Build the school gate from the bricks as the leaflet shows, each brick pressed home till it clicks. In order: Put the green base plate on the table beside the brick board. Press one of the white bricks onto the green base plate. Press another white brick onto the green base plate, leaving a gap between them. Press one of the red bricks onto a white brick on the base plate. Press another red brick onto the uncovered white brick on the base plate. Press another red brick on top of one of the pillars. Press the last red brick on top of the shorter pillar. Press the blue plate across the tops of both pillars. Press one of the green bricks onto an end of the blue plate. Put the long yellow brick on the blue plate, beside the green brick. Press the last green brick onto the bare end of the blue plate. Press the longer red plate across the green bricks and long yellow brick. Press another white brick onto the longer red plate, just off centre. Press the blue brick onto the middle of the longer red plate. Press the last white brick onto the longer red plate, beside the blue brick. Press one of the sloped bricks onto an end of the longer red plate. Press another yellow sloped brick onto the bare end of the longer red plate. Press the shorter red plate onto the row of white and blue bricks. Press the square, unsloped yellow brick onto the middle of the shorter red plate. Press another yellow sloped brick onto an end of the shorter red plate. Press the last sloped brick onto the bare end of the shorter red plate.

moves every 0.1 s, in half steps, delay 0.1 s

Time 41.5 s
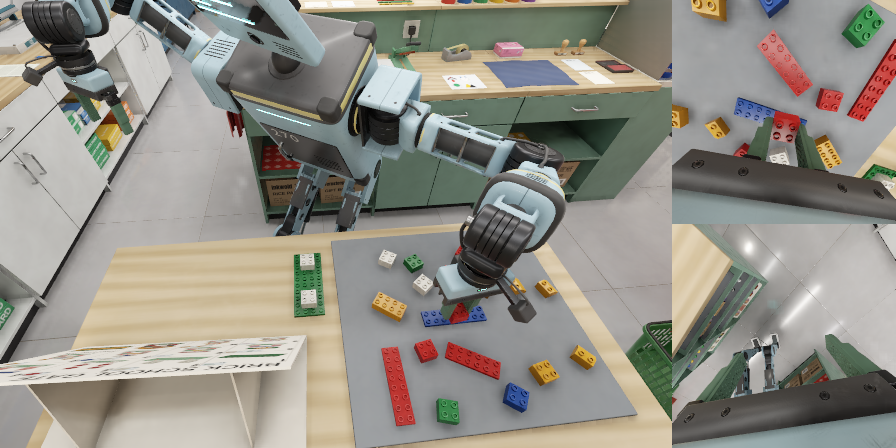C548 R368605425501600500412500548110e361550502 L552642323500600500402500478031e599604381

L399498522500506500500e463500457
L399502522502506499500e456508455
L397502522500506500500e451508453
L399502522500506500500
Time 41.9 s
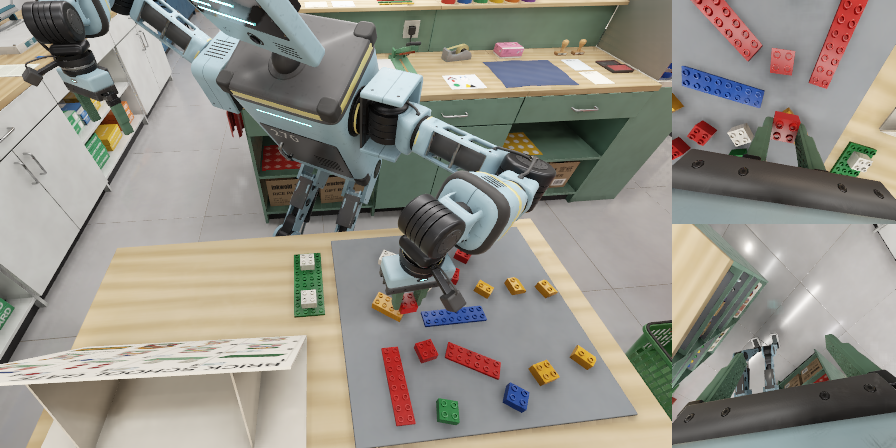C548 R368605425501600500412500548110e361550502 L530642328501600500402500482031e590605371

L399500522500506500500
L399500522501506502500
L399504522501504502500
L401506521500504500500
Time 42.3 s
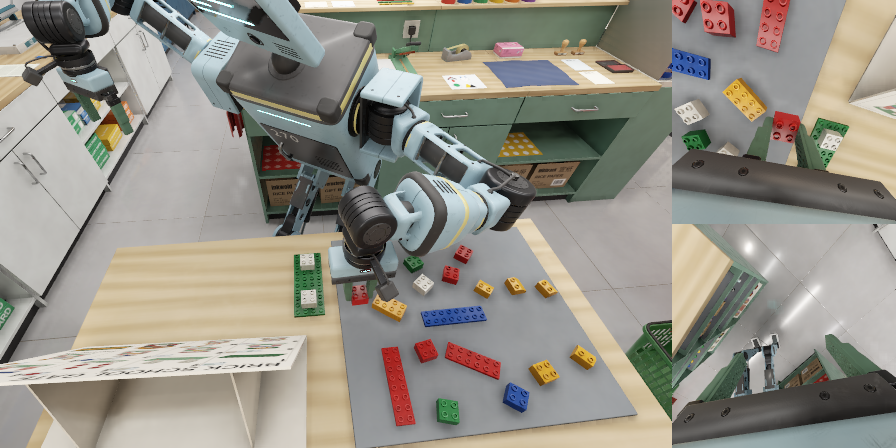C548 R368604425501600500412500548110e361550502 L507642332500600500401500486031e575607361

L407512521500506500500
L415518519500506500500e437504474
L439518514500504500500
L464510506
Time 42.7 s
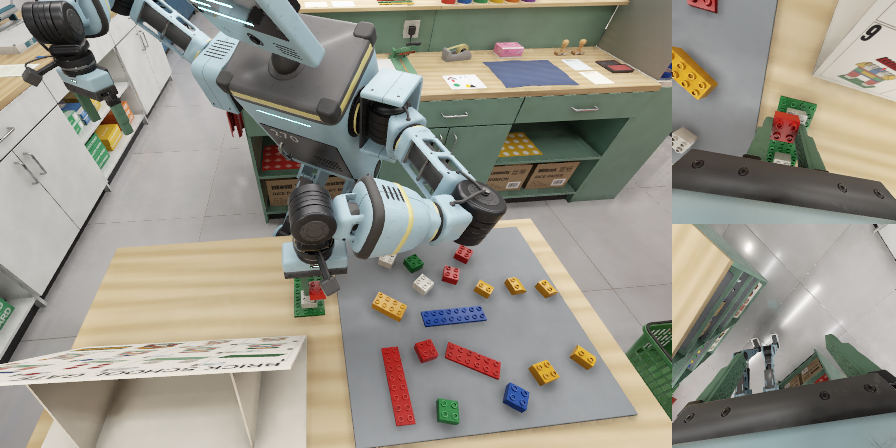C548 R368605425501600500412500548110e361551502 L490646336501600500401501490031e561608355

L484504502501502502500
hold
hold
hold
hold
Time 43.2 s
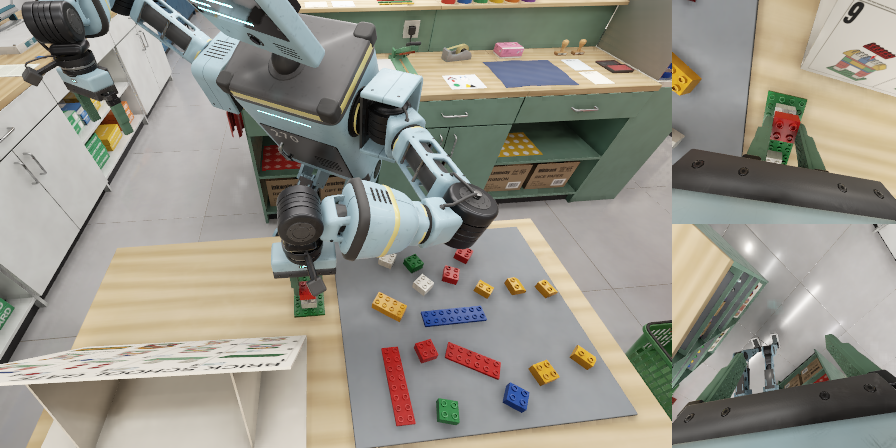C548 R368604425501600500412501548110e361551502 L487646336500600500400500491031e560609354

L500508500
L500514500
L500512500
L500506500
L500506500
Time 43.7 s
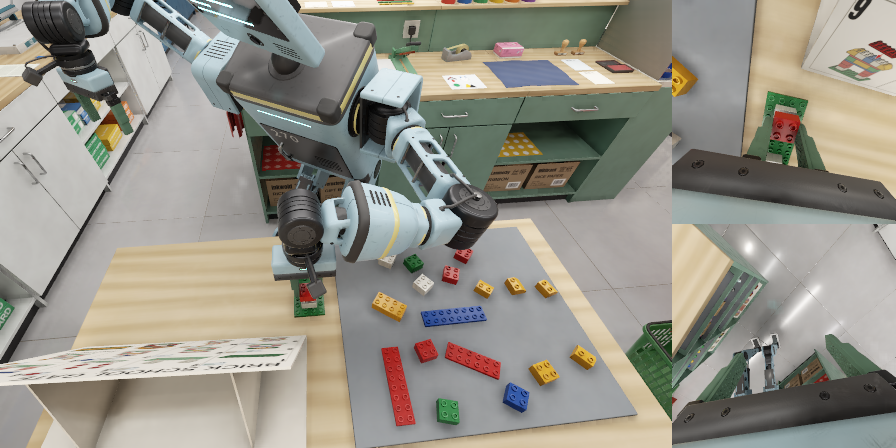C548 R368604425501600500412501548110e361551502 L487648336500600500400500491031e560609355

L500510500
L502512499
L502514499
L502520499
